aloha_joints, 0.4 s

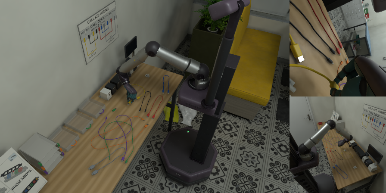R joints -18 66 -9 71 -142 -84 -18, 490 213 880, -2 50 -87, -100 -2 2, 2, tips 15 34 124, 16 58 126, 6 45 63, -10 43 56, -22 42 51. Torso joints 764. Base. Camera -140 1181 2112, 32 -62 -72, -88 -47 0
[-0.312, 1.160, -0.151, 1.233, -2.472, -1.474, -0.307, 0.03, 0.015, 0.034, 0.124, 0.016, 0.058, 0.126, 0.006, 0.045, 0.063, -0.010, 0.043, 0.056, -0.022, 0.042, 0.051, 0.764, 0.000, 0.000, 0.000]

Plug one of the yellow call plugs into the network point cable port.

[-0.385, 1.085, -0.097, 1.408, -2.213, -1.219, -0.122, 0.00, 0.017, 0.050, 0.119, 0.019, 0.042, 0.121, 0.006, 0.045, 0.062, -0.011, 0.043, 0.055, -0.022, 0.042, 0.051, 0.764, 0.000, 0.000, 0.000]
